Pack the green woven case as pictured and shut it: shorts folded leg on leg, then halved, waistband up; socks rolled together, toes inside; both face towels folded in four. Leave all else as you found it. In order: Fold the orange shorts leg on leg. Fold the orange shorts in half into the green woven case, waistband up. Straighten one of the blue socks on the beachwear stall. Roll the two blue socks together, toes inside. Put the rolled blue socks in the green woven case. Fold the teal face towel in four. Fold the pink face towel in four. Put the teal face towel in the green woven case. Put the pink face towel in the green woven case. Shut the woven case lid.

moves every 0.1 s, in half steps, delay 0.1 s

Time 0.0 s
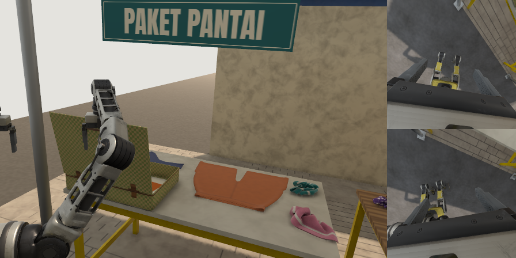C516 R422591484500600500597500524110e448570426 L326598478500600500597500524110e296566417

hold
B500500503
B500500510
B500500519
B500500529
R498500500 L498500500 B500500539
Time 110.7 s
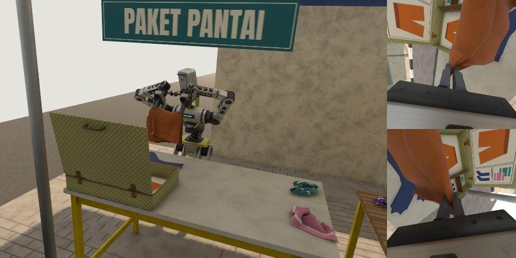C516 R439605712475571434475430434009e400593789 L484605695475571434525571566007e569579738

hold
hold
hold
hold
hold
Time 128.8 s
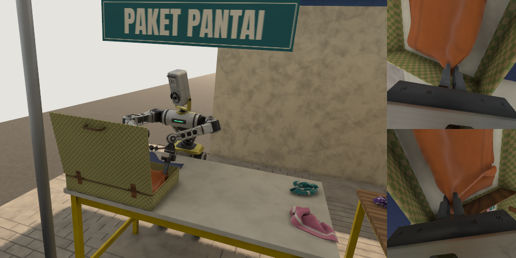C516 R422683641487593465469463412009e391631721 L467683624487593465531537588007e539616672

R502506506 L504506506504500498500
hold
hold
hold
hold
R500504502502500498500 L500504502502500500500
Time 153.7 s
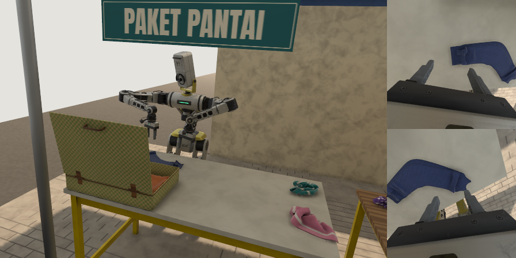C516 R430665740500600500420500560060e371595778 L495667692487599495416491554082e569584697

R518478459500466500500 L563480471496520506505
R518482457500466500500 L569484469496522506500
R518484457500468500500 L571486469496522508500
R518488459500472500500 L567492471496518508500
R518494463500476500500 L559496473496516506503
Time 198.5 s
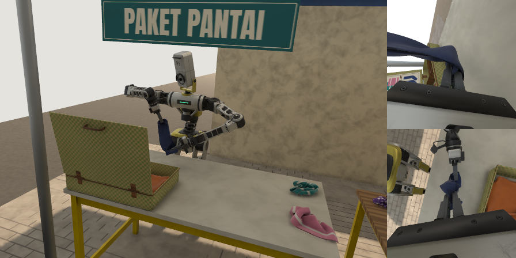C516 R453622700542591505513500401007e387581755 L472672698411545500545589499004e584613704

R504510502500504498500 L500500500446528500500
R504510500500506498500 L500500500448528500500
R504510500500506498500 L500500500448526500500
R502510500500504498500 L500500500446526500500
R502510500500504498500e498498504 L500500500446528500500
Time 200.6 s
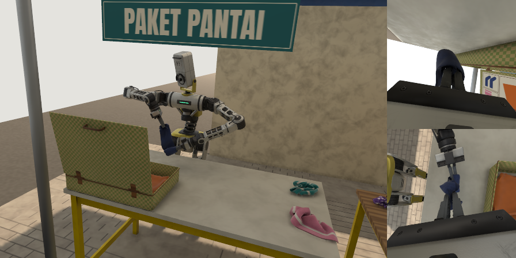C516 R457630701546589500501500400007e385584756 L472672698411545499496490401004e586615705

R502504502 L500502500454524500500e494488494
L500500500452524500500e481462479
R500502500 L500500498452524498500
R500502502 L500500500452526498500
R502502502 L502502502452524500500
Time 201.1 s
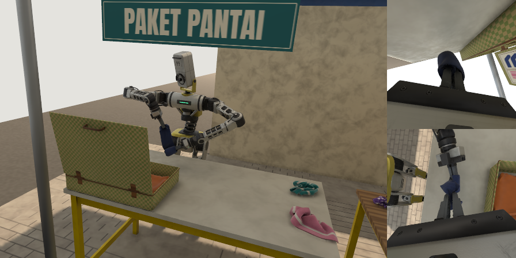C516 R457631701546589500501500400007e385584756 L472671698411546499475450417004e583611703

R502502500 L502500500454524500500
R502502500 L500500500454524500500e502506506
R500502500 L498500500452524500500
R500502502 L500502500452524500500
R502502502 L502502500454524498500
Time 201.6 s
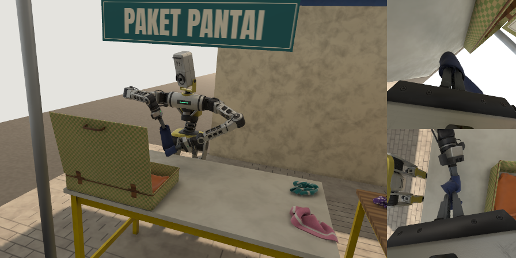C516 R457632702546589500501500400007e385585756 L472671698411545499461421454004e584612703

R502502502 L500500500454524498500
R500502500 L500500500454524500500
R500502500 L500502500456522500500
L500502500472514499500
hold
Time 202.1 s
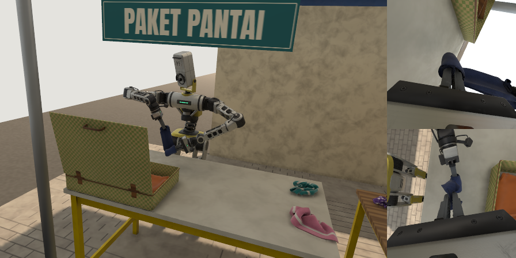C516 R458633702546589500501500400007e385585756 L472672698411545499455411498004e584612703

hold
L502500500500500500500
hold
L500502500
hold
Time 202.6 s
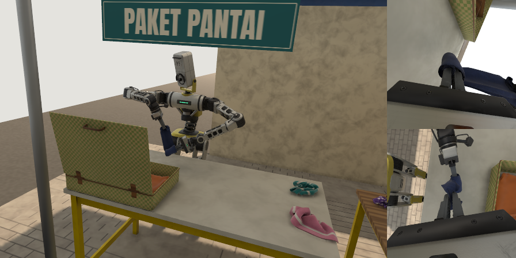C516 R458633702546589500501500400007e385585756 L472671698411545499455411500004e584611703

hold
R502504500 L502500500478510499500
R504508500 L502500500458522498500
R504510502 L502502500450526500500
R504510502 L500502500450526500500
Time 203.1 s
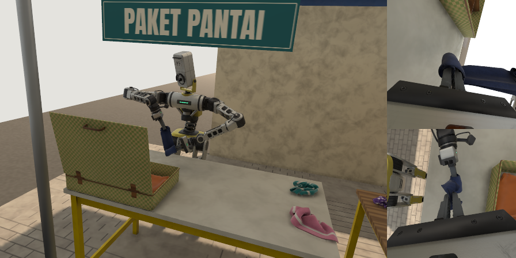C516 R458634702546589500501500400007e385586756 L472671698411545499456413522004e584612703

R504512500 L500502500450526500500
R504512500 L500500500448526500500
R504512502 L500500500448526500500
R504512502 L500500500450526500500
R504510502 L500500500450526500500
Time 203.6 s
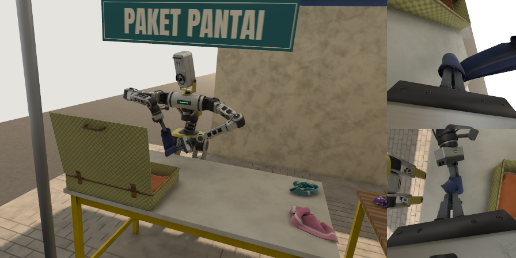C516 R460638702546589500501500400007e385587755 L472671698411545499467435568004e584612703

R504510500 L500500500448526500500
R506510500 L500500500448524498500
R506512500 L500500500450524498500
R504512502 L500502500450526500500
R502512502 L500502500450526500500
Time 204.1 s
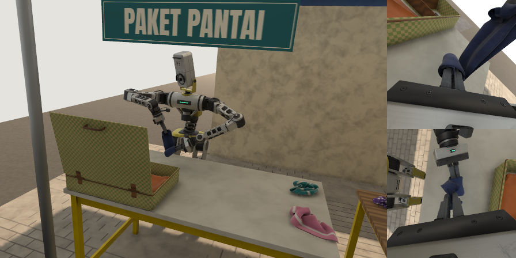C516 R461641703546589500501500400007e386589754 L472671698411546499486475596004e584612703

R504510500500502500500 L500500500450526500500
R504510500 L500500500448526500500
R504512500 L500500500448526500500
R504512500 L500500500450526500500
R504510502 L502500500450526500500
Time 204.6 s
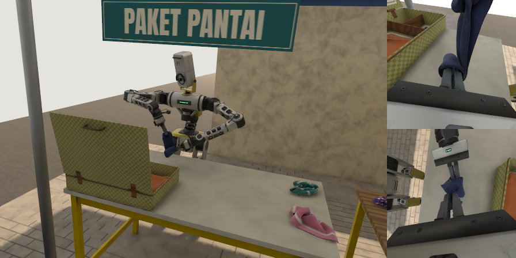C516 R462644703545589500500500400007e386590754 L472671698411545499510522597004e584612703

R504510502 L500502500452524498500
R504506500 L500502502470514499500
R502502500 L500500500488506499500
hold
L500500500
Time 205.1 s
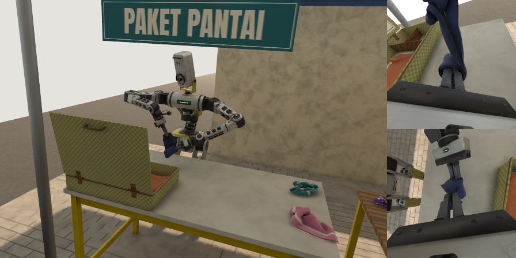C516 R463646703546589500500500400007e387591753 L472672698411546499523547585004e584612703

hold
hold
R498500494
R499502486e508494492
R499504478
R499504474
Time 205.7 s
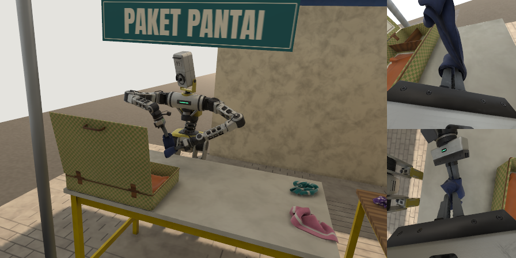C516 R463647701545589500500500400007e387591753 L472672698411546499523547585004e584612703

R499508474
R501510474
R501510474500500500500
R501510474
R503512476
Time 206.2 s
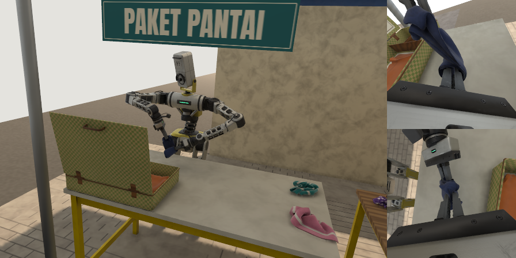C516 R463649694546589501501500400007e391593749 L472672698411546499523547585004e584612703

R505514478502498502500
R503516478
R505518476502498500500
R505520478504500500500
R507520482504500500500
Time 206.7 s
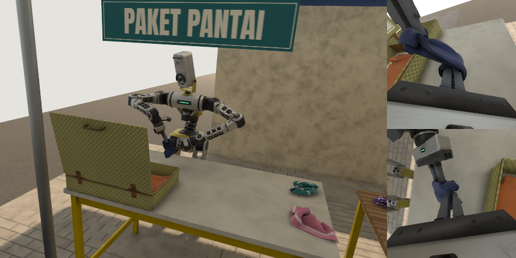C516 R464654688545589503503502400007e396596744 L472672698411546499523547585004e584612703

R509520484502498500500
R509522488502498500500
R510522490504500500500
R510524492
R510526494502498500500e516510491
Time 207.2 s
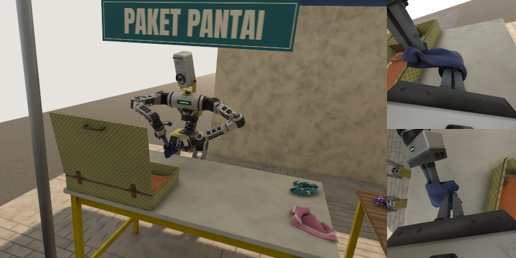C516 R467659685545589507504506400007e401600740 L472672698411546499523547585004e584612703

R510526494502498500500e519512489
R510526496e514512493
R508526500502500500500e510512494
R506522502
R508520504
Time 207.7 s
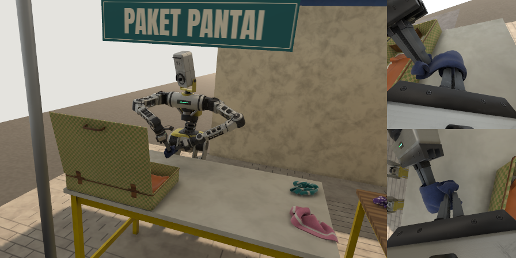C516 R469667684545589509505508400007e405603738 L472672698411546499523547585004e584612703

R506512506
R504510506
R500506502
hold
hold
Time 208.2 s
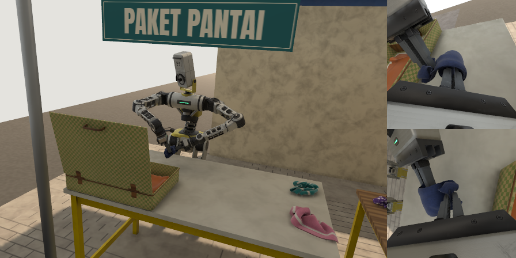C516 R470669685545589509505508400007e406605738 L472672698411546499523547585004e584612703

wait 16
R502502498
R502506494500500500511
R504506492
R504504494500500500510
R502504496
R502504494
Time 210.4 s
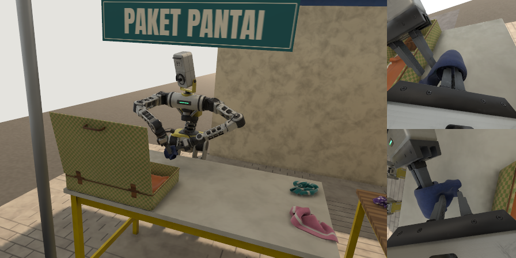C516 R471670684545589509505508400029e407606738 L472672698411546499524547585004e584612703

hold
hold
hold
hold
hold
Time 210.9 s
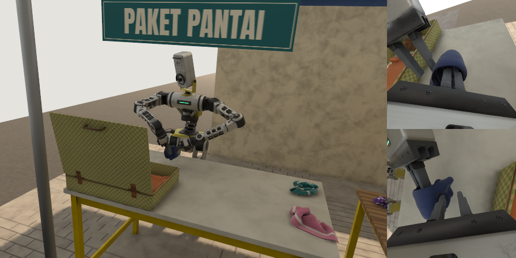C516 R471671683545589509505508400029e408606737 L472672698411546499523547585004e584612703

hold
hold
hold
R496492498500500500503
R492484498500500500507
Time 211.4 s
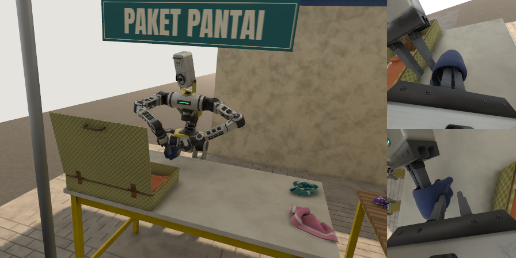C516 R471670683545589509505508400029e408606737 L472672698411546499523547585004e584612703

R486474495
R484468497500500498505
R484468499
R484476503502502500506
R484482503500502500500
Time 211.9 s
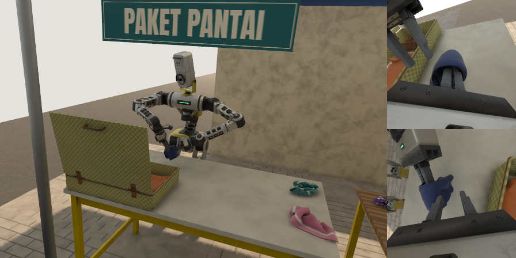C516 R467663683546589509505508400047e405604738 L472672698411546499523547585004e584612703

R486488505500500500516e486484509
R486496507498500500500
R487500511496502500516
R487502517496502500500
R487500523496502500515
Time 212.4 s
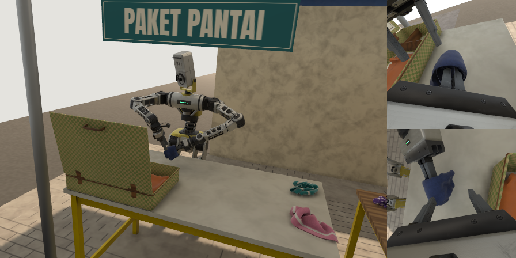C516 R463661685546589507503506400079e401601741 L472672698411546499523547585004e584612703

R491500530494504500500
R493502532494504500511
R495502532496502500500
R495502528498500500506
R497502522498500500500
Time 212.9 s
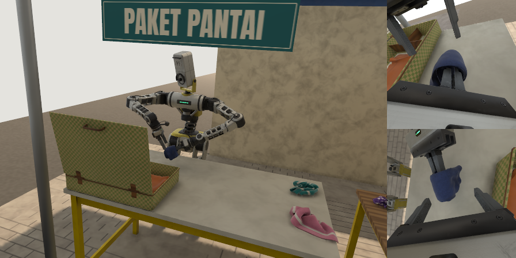C516 R461662693546589502501501400110e392600747 L472672698411546499523547585004e584612703

R497502516
R500500510
R500500504
hold
hold
R504506498
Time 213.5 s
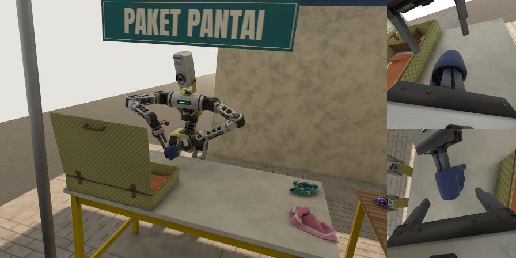C516 R461662696546589501501501400110e390599749 L472672698411546499523547585004e584612703

R510514496
R514522497
R518526499498502500500
R518528499e515506487
R518528501
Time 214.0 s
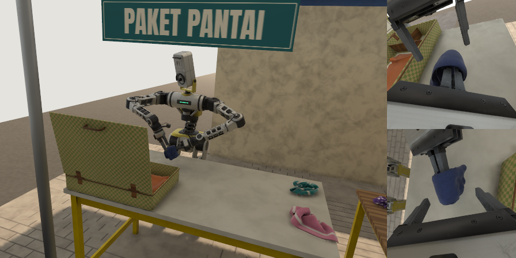C516 R464667695546589500500500400110e392602748 L472672698411546499523547585004e584612703

R518528501500500502500
R518528503500500502494
R518528503
R516528503498500500491
R514526505
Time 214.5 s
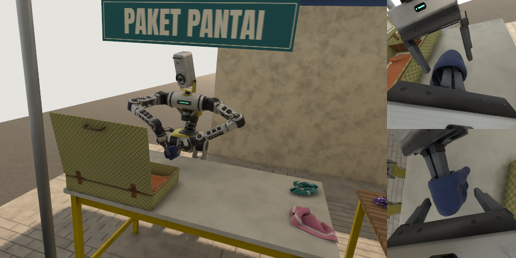C516 R469674695545589500500500400095e395605745 L472672698411546499523547585004e584612703

R512520505500500500495
R510516504
R506512504
R504506502
hold
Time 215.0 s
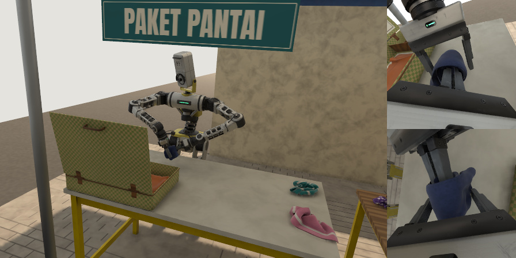C516 R471679697545589500500500400090e397608744 L472672698411546499523547585004e584612703

R500500500
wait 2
R500500500500500500497
R500500500500500500496
R500500500500500500497
hold
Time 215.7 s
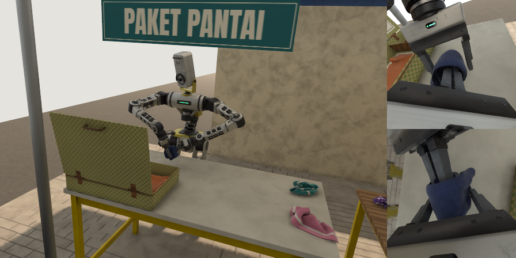C516 R471679697545589500500500400084e397608744 L472672698411546499523547585004e584612703

R500500500500500500497
hold
R500500500500500500497
hold
R500500500500500500497
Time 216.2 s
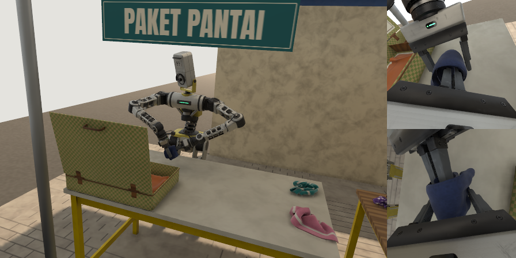C516 R471679697545589500500500400078e397608744 L472672698411546499523547585004e584612703

hold
R500500500500500500497
hold
R500498500500500500497
hold
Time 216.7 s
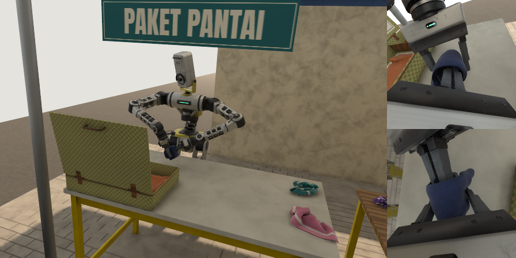C516 R471679697545589500500500400069e397608744 L472672698411546499523547585004e584612703

R500500500500500500497
hold
R500500500500500500497
hold
R500500500500500500497
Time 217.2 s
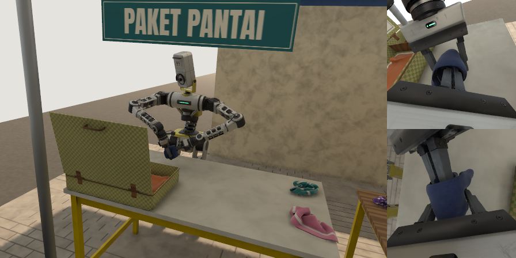C516 R471679697545589500500500400063e397608744 L472672698411546499523547585004e584612703

hold
hold
hold
R500500500500500500497
R500500500500500500508
R500500500500500500497
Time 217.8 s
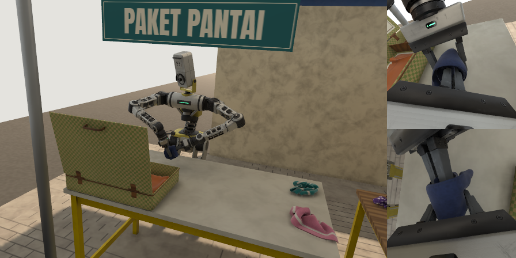C516 R471679697545589500500500400057e397608744 L472672698411546499523547585004e584612703

hold
hold
R500500500500500500497
hold
R500500498500500500497
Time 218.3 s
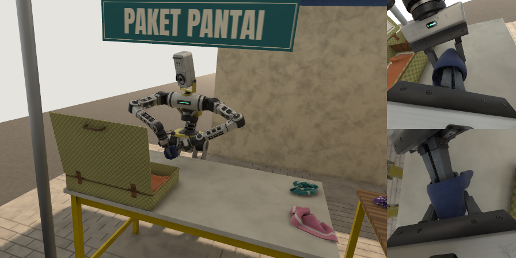C516 R471679697545589500500500400052e397608744 L472672698411546499523547585004e584612703

hold
R500498498500500500497
hold
R500498498500500500497
hold
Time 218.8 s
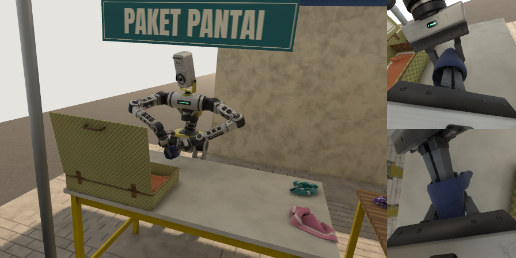C516 R471679697545589500501500400044e397608744 L472672697411546499523547585004e584612703

R500500498500500500497
hold
R500498498498502500497
hold
hold
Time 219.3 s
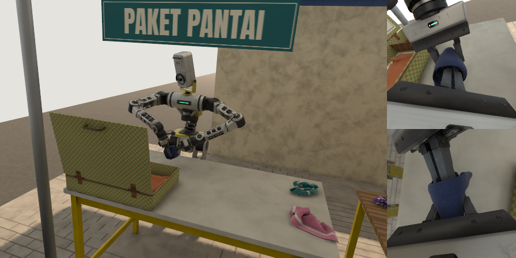C516 R471679697545589500500500400041e397608744 L472672697411546499523547585004e584612703

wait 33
R502498494500500498500
R502498492
R500498490
R500498490500500500500
hold
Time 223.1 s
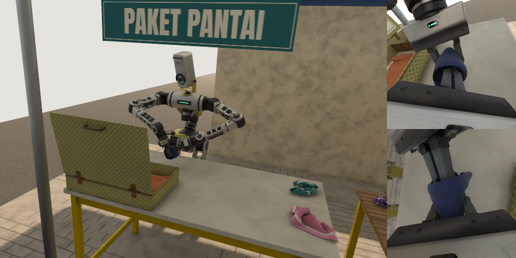C516 R471679696546589500501500400041e397608744 L472672697411546498523548585004e584612703

hold
hold
L500500500500500500500
hold
hold
R500498498500500500497
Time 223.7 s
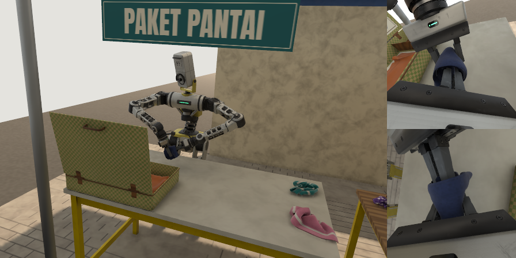C516 R472679696545589500501500400040e397608744 L472671696411546497522548585004e584612703

R500498498500500500508 L500500500500500500500
R500498496500500500508
hold
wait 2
L500502504500502500510
L500502504500502500506
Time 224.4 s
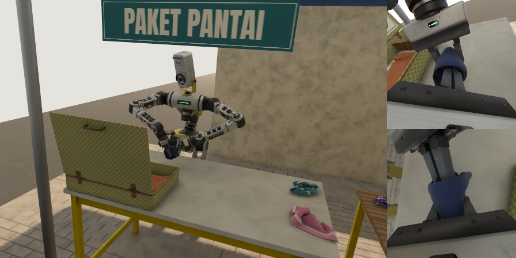C516 R471679695545589500501500400039e398608744 L472671696411546497521548585004e584612704

R502498500
hold
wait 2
R500498498 L498500502
R498500498
R494502498 L498502502500500500500
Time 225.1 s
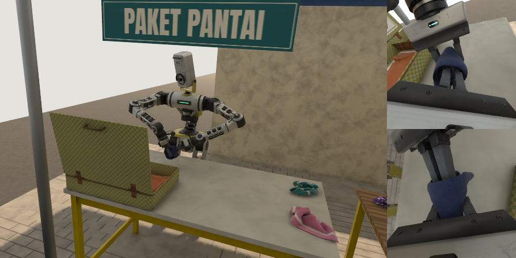C516 R471679696545589500501500400039e398608744 L472671696411546497522548585007e584612703

R490504500
R490504500500502498508
R490506502
R488506501502500500508
R488506501
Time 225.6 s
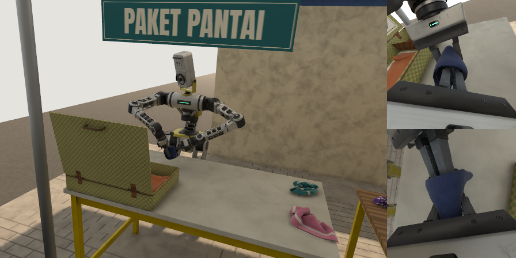C516 R469680695546589500501500400037e396609745 L472672696411546497521548585008e584612703

R490506502500500500508
R490506502
R490504502500500500497
R492504500
R494504500500500500497
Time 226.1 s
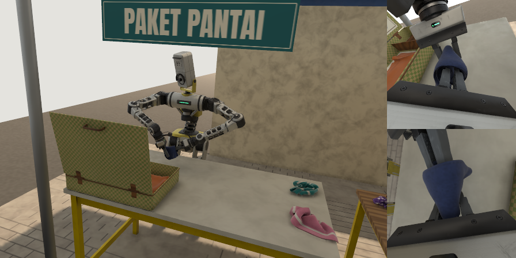C516 R466681696546589500501500400031e395610746 L472672696411546497522548585008e584612703

R496502500
R498500500500500500497
hold
R498500500500500502497
hold
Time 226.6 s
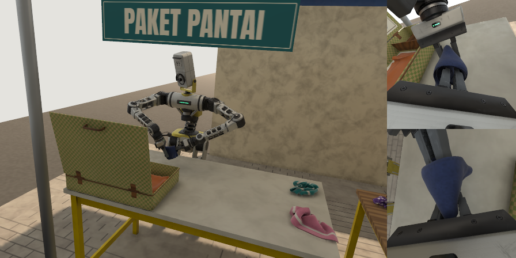C516 R466682696546589500501500400026e394610746 L472672696411546497522548585008e584612703

R500500500500500500497
hold
R500502500500500500497
L502498500
hold
hold
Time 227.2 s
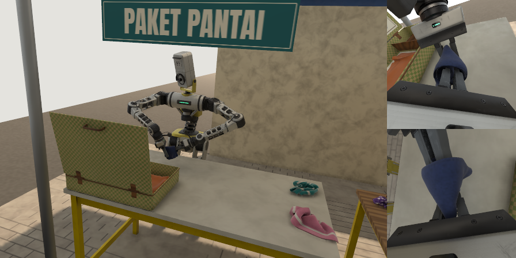C516 R466682696546589500501500400021e395610746 L472672696411546497522548585008e584612703

R498500500500500500506
R498502500500500500533
hold
R502502498500500500526
hold
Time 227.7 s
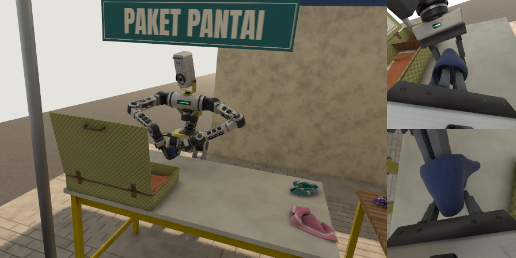C516 R465682696546589500501500400069e394610746 L472671696411546497522548585008e584612703

hold
hold
hold
hold
hold
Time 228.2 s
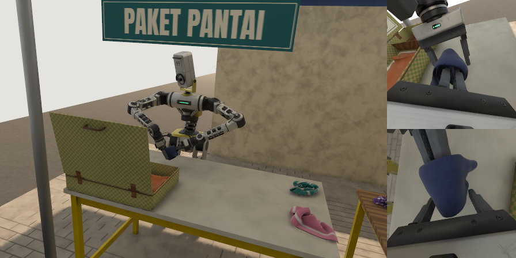C516 R466682695546589500501500400080e395611746 L472671696411546497522548585008e584612703

hold
hold
R504500498
R508498498
R514496499
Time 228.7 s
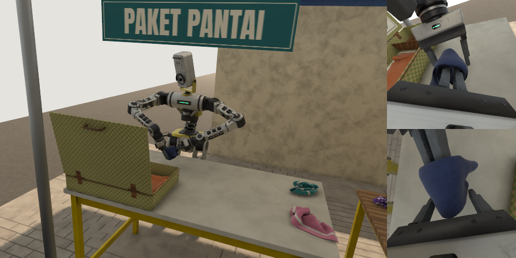C516 R466682695546589500501500400080e395611746 L472671696411546497522548585008e584612703

R518496499
R518496499
R514496499
R510496498500500502500
R506498500
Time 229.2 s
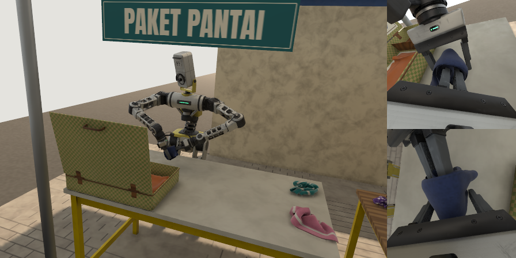C516 R470681695546589500501500400080e397610744 L472671696411546497522548585008e584612703

R504500500
hold
hold
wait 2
R498500500500500500470
hold
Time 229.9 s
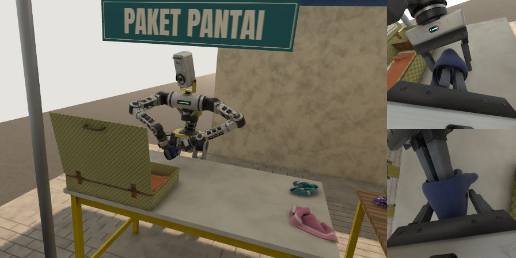C516 R471681695545589500501500400080e398610744 L472671696411546497522548585008e584612703

hold
hold
R500500500500500500490
R500500500500500500490
R500500498500500500490
